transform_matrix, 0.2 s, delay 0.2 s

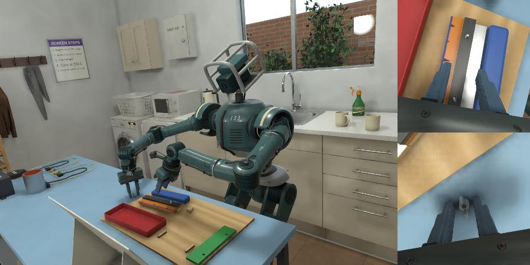R 512 -270 18, 0 0 -100, 99 -16 0, 28. L 462 -65 98, 18 -50 -85, -95 -32 0, 37. Base. Camera 935 935 599, -55 -79 -25, -80 59 -11
right matrix: 0.155 0.988 -0.004 0.512 0.988 -0.155 0.000 -0.270 -0.001 -0.004 -1.000 0.018; gripper: 0.028
left matrix: 0.272 -0.946 0.175 0.462 -0.800 -0.324 -0.505 -0.065 0.534 -0.003 -0.845 0.098; gripper: 0.037
base: 0.000 0.000 0.000

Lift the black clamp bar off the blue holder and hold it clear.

right matrix: 0.155 0.988 -0.003 0.512 0.988 -0.155 0.000 -0.270 -0.001 -0.003 -1.000 0.073
left matrix: 0.273 -0.946 0.176 0.461 -0.800 -0.325 -0.505 -0.065 0.535 -0.003 -0.845 0.098
